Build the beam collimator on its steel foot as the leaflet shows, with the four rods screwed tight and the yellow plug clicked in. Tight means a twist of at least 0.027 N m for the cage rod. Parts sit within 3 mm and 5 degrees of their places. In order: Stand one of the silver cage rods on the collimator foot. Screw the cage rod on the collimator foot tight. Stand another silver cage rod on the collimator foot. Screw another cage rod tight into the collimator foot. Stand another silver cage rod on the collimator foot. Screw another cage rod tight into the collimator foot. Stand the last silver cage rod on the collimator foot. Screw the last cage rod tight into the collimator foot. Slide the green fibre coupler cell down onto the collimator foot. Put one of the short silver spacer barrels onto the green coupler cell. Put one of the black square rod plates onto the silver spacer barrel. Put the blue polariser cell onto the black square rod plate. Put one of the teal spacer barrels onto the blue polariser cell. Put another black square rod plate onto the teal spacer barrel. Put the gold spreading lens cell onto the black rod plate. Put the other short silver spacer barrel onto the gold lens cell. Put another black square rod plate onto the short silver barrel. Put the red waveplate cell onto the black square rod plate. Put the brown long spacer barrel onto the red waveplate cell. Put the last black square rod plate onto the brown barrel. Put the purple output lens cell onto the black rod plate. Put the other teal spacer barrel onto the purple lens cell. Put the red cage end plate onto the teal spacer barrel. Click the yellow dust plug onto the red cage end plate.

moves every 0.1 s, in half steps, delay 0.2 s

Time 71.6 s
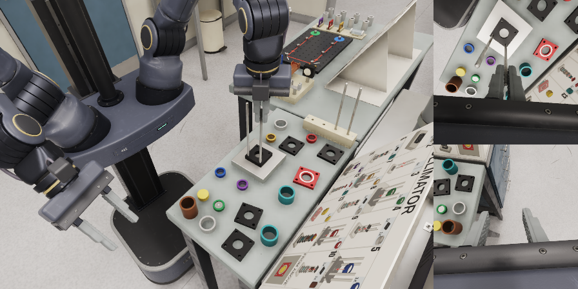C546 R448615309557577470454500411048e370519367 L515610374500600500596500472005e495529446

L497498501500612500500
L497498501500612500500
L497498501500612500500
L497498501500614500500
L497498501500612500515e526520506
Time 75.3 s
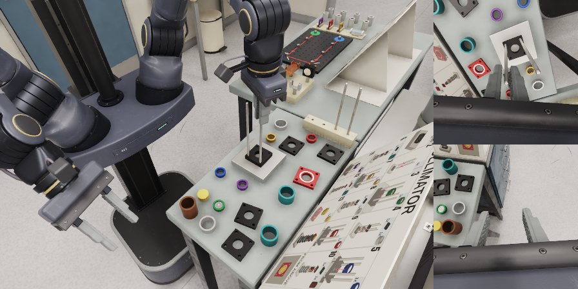C546 R448615309557577470454500411048e370519366 L515610373500600500453500588011e484525440

L499500502498400499500
L499500502500418500496
L499498502500452500497
L499498502500482500500
hold
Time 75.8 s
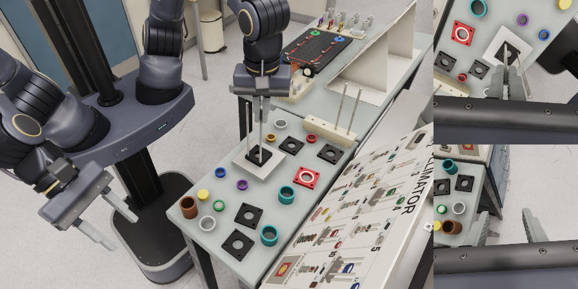C546 R448615309557577470454500411048e370519366 L515610374500600500401500515006e479523437

hold
hold
hold
L499498502500548500500
L499498502500594500500
L499498502500612500500
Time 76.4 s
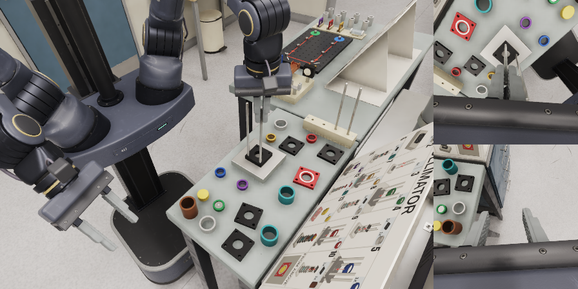C546 R448615309557577470454500411048e370519366 L515610374500600500400500507005e478523437

L499498502500612500500
L499498502500614500500
L499498502500614500500
L499498502500612500500e527510514
L499498502500614500500
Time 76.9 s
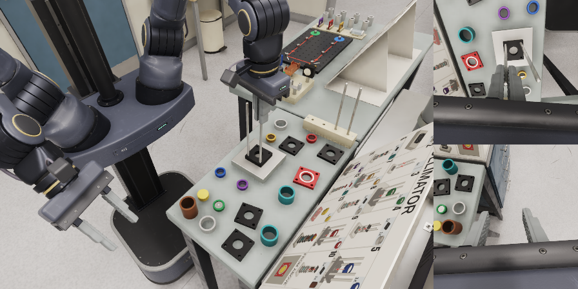C546 R448615309557577470454500411048e370519366 L515610374500600500449500586005e483524440

L499498502500612500500
L499498502500612500500
L499498502500612500500
L499498502500614500500
L500498500500612500500
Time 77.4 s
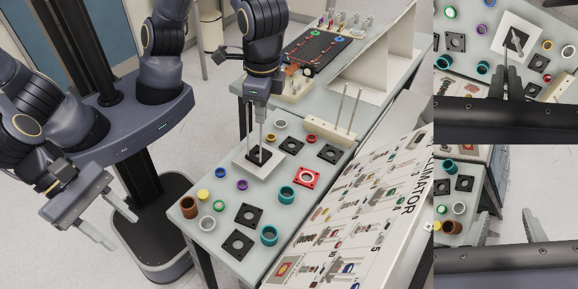C546 R448615309557577470454500411048e370519367 L515610374500600500548500588005e489526444

L498498499500614500500
L498498499500612500500
L498498499500614500500
L497498501500612500500
L497498501500614500500
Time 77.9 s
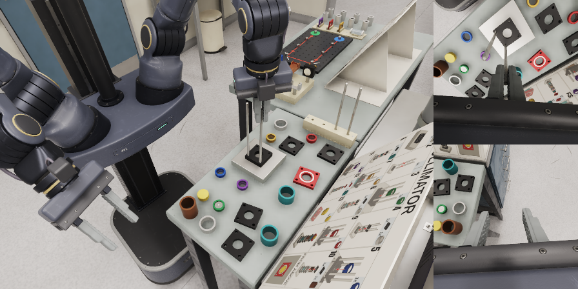C546 R448615309557577470454500411048e370519367 L515610374500600500600500502005e494529446

L497498501500612500500
L497498501500614500500
L497498501500610500500
L497498501500614500500e526520506
L497498501500614500500
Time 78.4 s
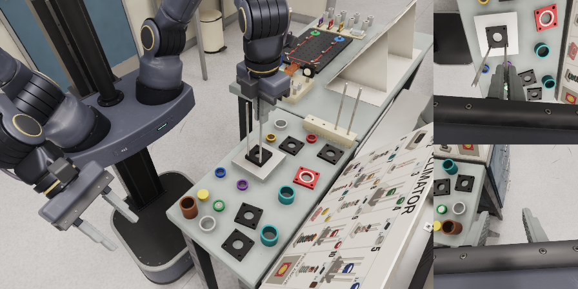C546 R448615309557577470454500411048e370519367 L515610374500600500552500415005e498532448

L497498501500612500514
L497498501500598500507
L497498501499582502500
L497498501499548502500
L499500502500518500500
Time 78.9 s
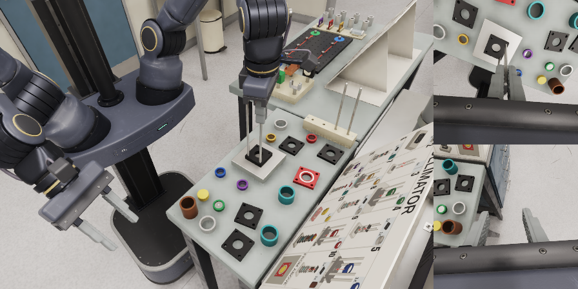C546 R448615309557577470454500411048e369519367 L515610374500600500455500411005e504536450

hold
hold
hold
hold
L499498502500454500500
L499498502500406500500
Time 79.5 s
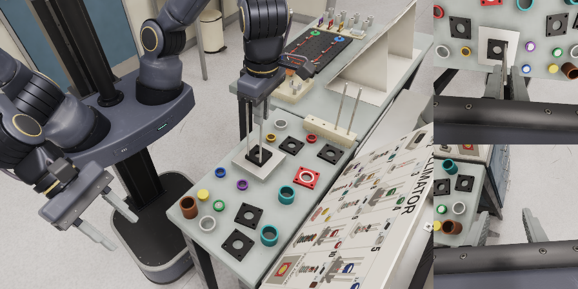C546 R448615309557577470454500411048e370519367 L515610374500600500437500423012e505537450

L497498501500386500500
L497498501500390500500
L499498502500388500500
L499498502500386500500
L499498502501386498500
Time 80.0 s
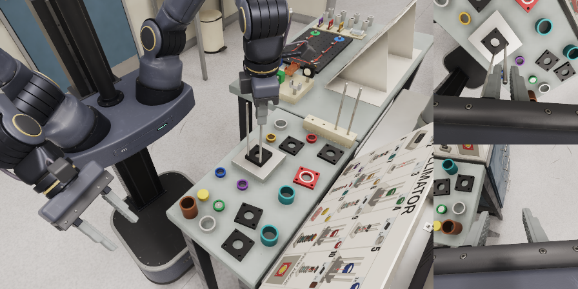C546 R448615309557577470454500411048e370519367 L515610373500600500516500401012e501534449

L498498504501388498500
L499498502500388500500
L499498502500384500500
L499500502500388500500e489494491
L497500501500388500500
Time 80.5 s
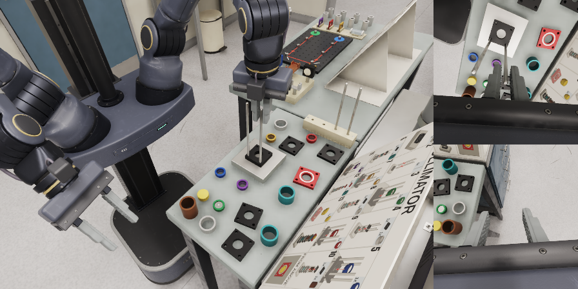C546 R448615309557577470454500411048e370519367 L515610374500600500594500466012e496530447

L499498502500386500500
L497496501500386500500
L499498502500386500500
L499500502500386500500
L498498504500386500500
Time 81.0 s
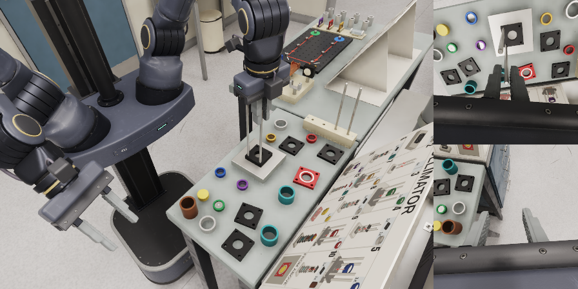C546 R448615309557577470454500411048e370519367 L515610373500600500577500564012e491528444

L498498504500390500500
L499498502500388500500
L499500502500386500500
L499498502501386498500
L499498502501388498500
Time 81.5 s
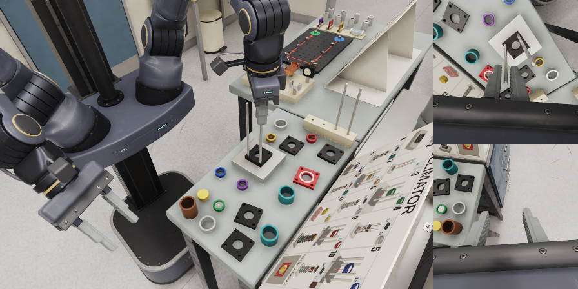C546 R448615309557577470454500411048e370519367 L515610374499600500483500599012e486525442

L497498501500388500500
L499500502500390500488e487496490
L499500502500402500500
L499500502500418500500
L499498502499450497500
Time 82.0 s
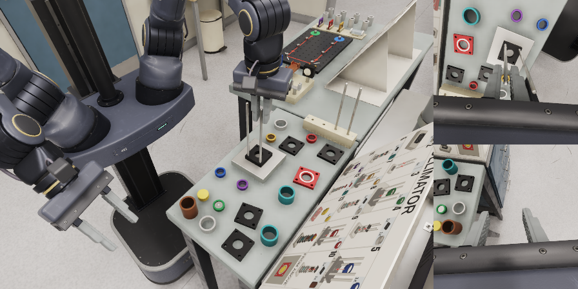C546 R448615309557577470454500411048e370519367 L515610374500600500407499536011e481524439

hold
L499498502500498500500
hold
hold
hold
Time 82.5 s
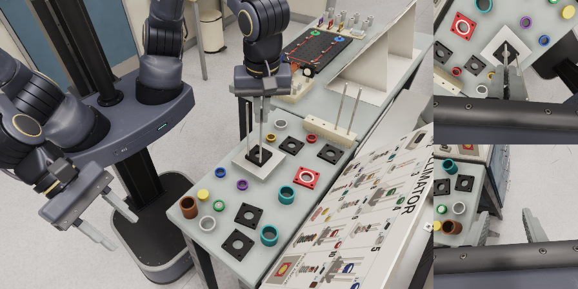C546 R448615309557577470454500411048e370519366 L515610374500600500400500507005e479523437

L499498502500546500500
L499498502500594500500
L499498502500612500500
L499498502500610500500
L499498502500614500500
L499498502500612500500
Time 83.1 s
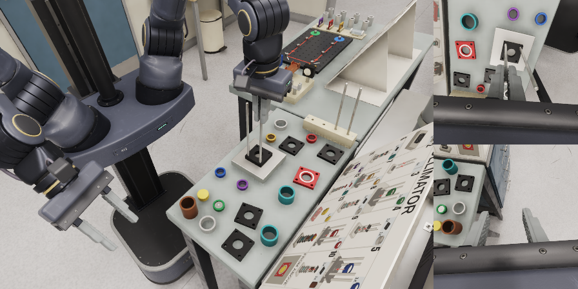C546 R448615309557577470454500411048e370519366 L515610374500600500418500557005e481524439

L499498502500614500500
L499498502500614500500
L499498502500614500500
L499498502500614500500
L499498502500614500500
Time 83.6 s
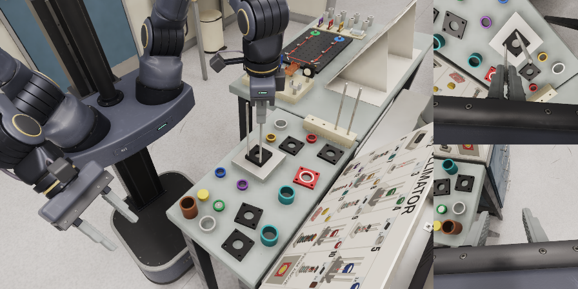C546 R448615309557577470454500411048e370519366 L515610374500600500519500598005e487525442

L499498502500614500500
L500498500500614500500
L498498499500610500500
L497498501500610500500e525514508
L497498501500614500500
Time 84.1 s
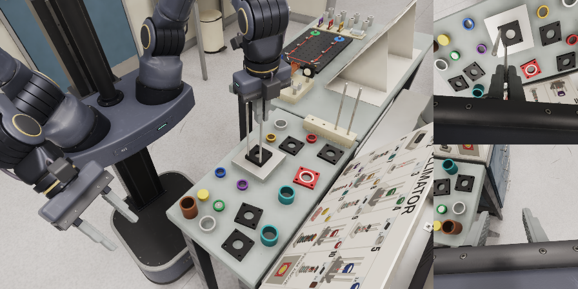C546 R448615309557577470454500411048e370519366 L515610374500600500595500532005e492527445

L498498499500614500500
L497498501500612500500
L497498501500614500500
L497498501500614500500
L497498501500612500500
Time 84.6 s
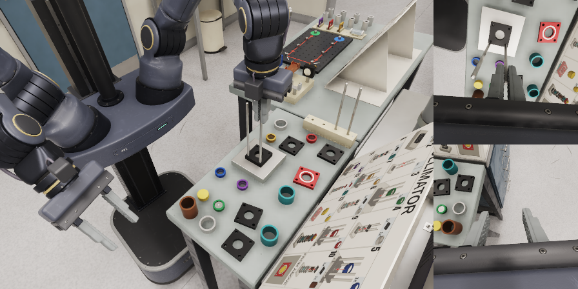C546 R448615309557577470454500411048e370519366 L515610374500600500576500435005e497531447

L497498501500614500500
L497498501500614500500
L497498501500614500500
L497498501500612500500
L497498501500608500500
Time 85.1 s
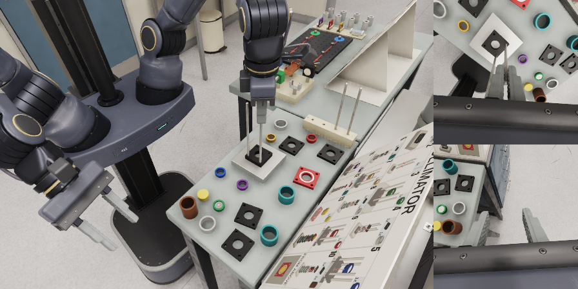C546 R448615309557577470454500411048e370519367 L515610374500600500491500400005e502534449

L497498501500580500500e520518504
L499498502500548500500
L499498502499530502500
L497498501500522500500
L497498501500512500500
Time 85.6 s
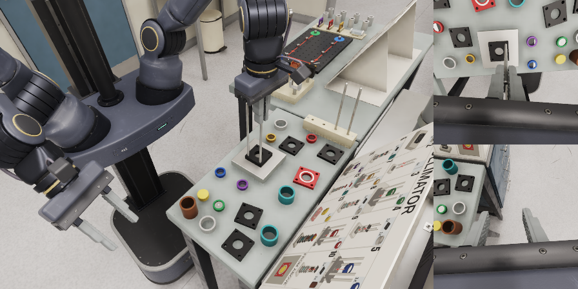C546 R448615309557577470454500411048e370519367 L515610374500600500420500439005e506538450

hold
hold
L497498501500500500517
hold
hold
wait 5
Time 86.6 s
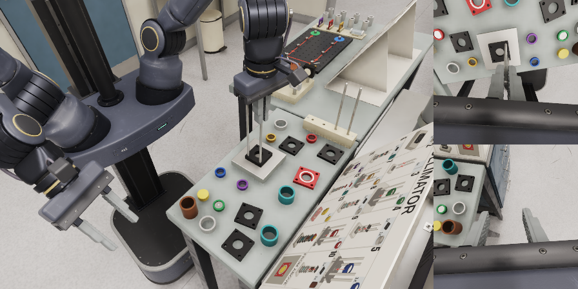C546 R448615309557577470454500411048e370519367 L515610374500600500416500446005e507538450

hold
hold
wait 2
L499484502500482500500
L499468502500460500500
L499448502500438500500
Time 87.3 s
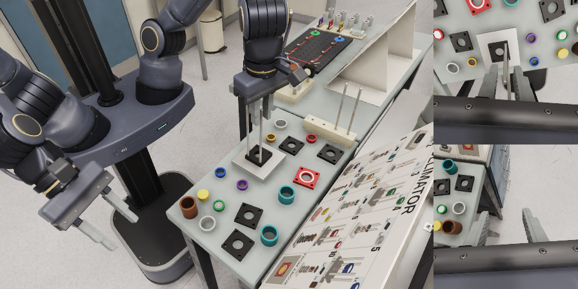C546 R448615309557577470454500411048e370519367 L515610374500600500417500445022e507538450

L501438503500420500500
L508444508501406498500
L519458512501396498500
L532480518500396500500
L542496524500394500500
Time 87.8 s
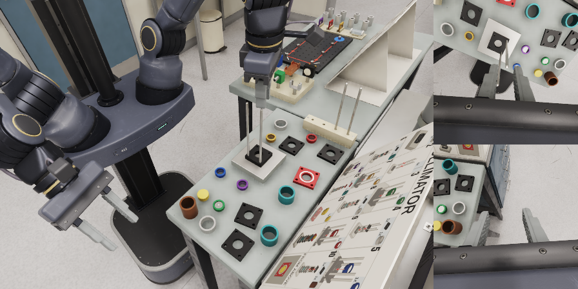C546 R448615309557577470454500411048e370519367 L516597374500600500472500404022e501533451

L546504526500394500500
L546506526500394500500
L546506526500396500500
L547506527501394498500
L546506526501394498500
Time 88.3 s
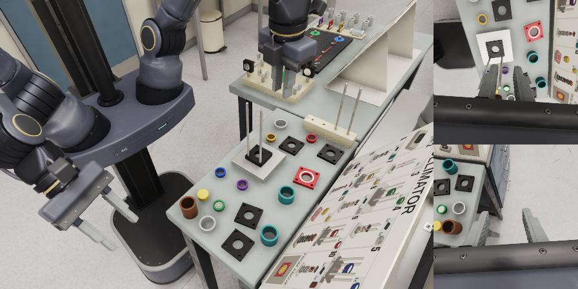C546 R448615309557577470454500411048e370519366 L526596379499600500556500417022e498531452

L546506526500394500500
L546506526500394500500
L546506526500396500500e509508495
L544506525500396500500e509508495
L546508526501394498500e508506492
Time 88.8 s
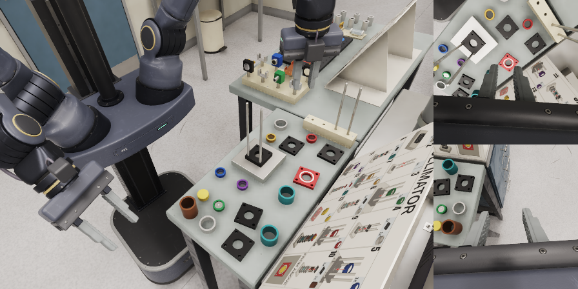C546 R448615309557577470454500411048e370519367 L541599386500600500599500511022e498530452

L544506525501394498500
L544506525500396500500
L546506526500396500500
L546506526500396500500
L544506525501396498500
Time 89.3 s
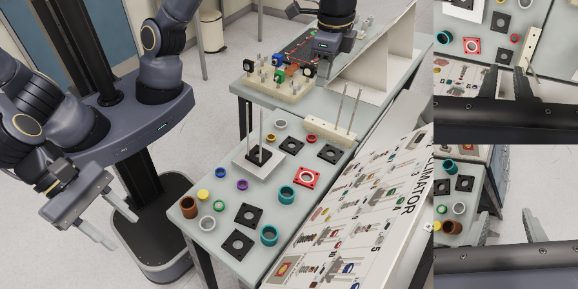C546 R448615309557577470454500411048e370519366 L553601393500600500546500589022e500532450

L544506525501394498500
L540504523500404500500
L538504523500414500500
L530504517501432498500
L522502514501444498500
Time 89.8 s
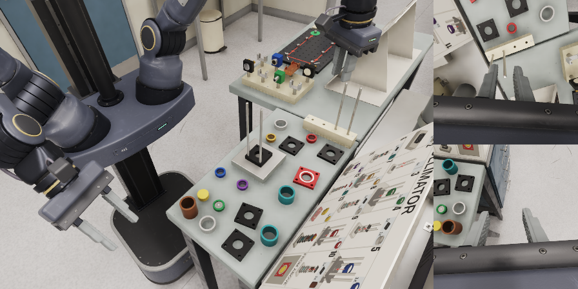C546 R448615309557577470454500411048e370519366 L565603399499600500455500590022e503535446

L513500510498462499500
L508500508498478499500
L503500503500490500500
hold
hold
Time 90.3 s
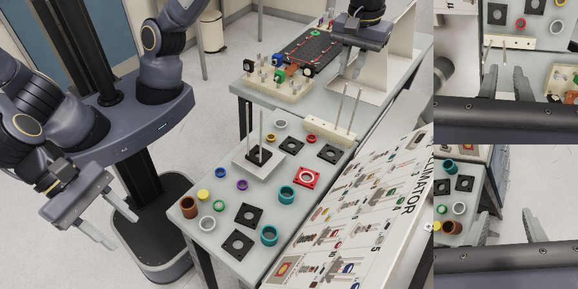C546 R448615309557577470454500411048e370519366 L570603401500600500425500566022e504538444

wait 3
L497498501
hold
hold
L497510501
L498526499
L499540497
L501548498
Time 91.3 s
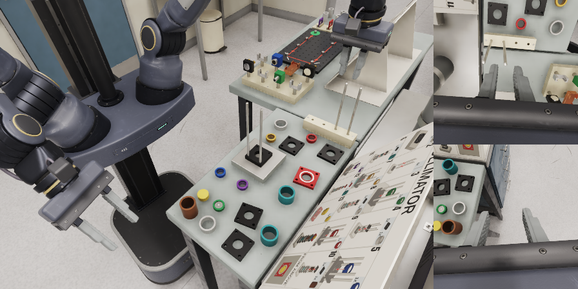C546 R448615309557577470454500411048e370519366 L570604401500600500425500566022e505538443

L500544500
L498536499
L498524499
L498512499
L497504501
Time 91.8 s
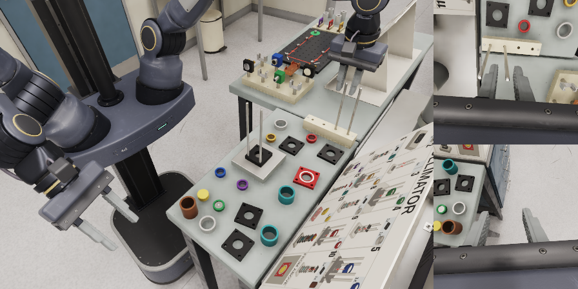C546 R448615309557577470454500411048e370519366 L571616400499600500425499566022e507540442

L497500501
hold
L499498502501500498493
hold
hold
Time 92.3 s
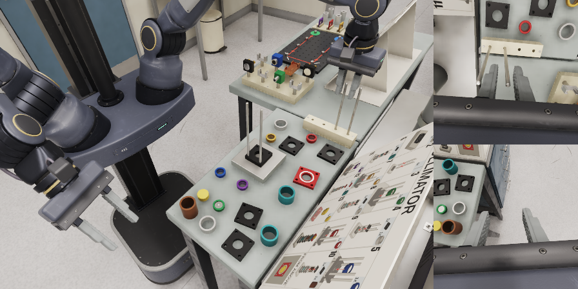C546 R448615309557577470454500411048e370519366 L571618400500600500425500566022e507541442

hold
hold
L497498501500500500494
hold
L498498499498500499497
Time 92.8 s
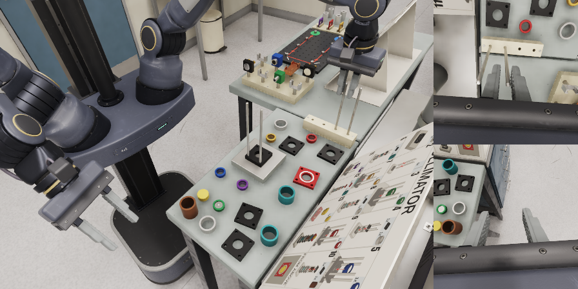C546 R448615309557577470454500411048e370519366 L571618400500600501425500566009e507541442

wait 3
L497498501500500500497
hold
hold
L497480501
L497458501
L493434501500498500500
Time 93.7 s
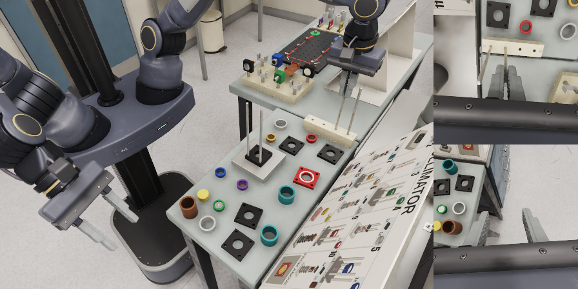C546 R448615309557577470454500411048e370519366 L571618400500600500425500566005e507540442

L481426499499494502500
L450446490499484502500
L416474482500474500500
L397490476500468500500
L395494477500466500500e449460522
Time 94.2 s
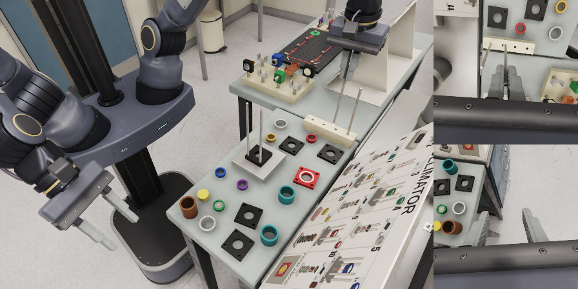C546 R448615309557577470454500411048e370519367 L566604399500600500421500561005e502535444

L395498477502466501500e454468522
L396498478502466501500
L399496477500466500500
L399496477499466502500
L405496479499470502500
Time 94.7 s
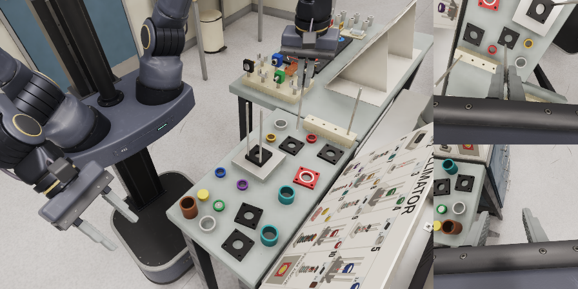C546 R448615309557577470454500411048e370519367 L539603393500600501406500535005e488525449

L414500483500472500500
L440512488500480500500
L462524493500488500500
L481526499499494502500
L493518501
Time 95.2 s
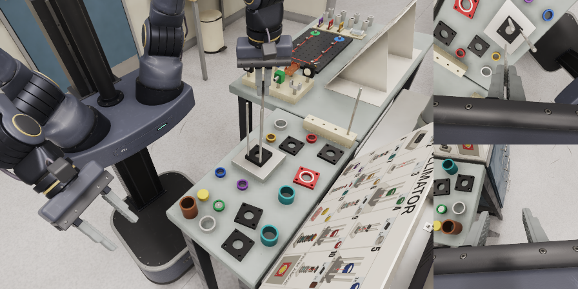C546 R448615309557577470454500411048e370519367 L516603388500600500400500509005e479520453

L499508502
hold
hold
hold
L501502503
L501504503
